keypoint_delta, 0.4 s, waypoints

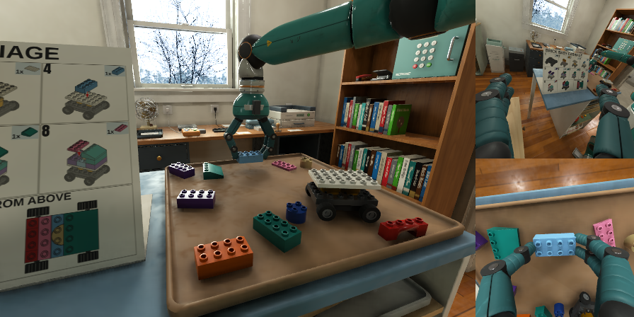R 31 149 536, -2 100 1, 96 1 26, 58, tips 0 -38 145, 12 37 147, -12 37 146. L -543 -118 -197, 14 19 97, 97 -22 -10, 126, tips 0 75 145, 12 -74 147, -12 -74 147. Base. Head -45 17. Camera 1081, 0 29 96, 100 0 0

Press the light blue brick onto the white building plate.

R552472433526501480472500520t500524494i500480496m500480496 L500500500 B500500500
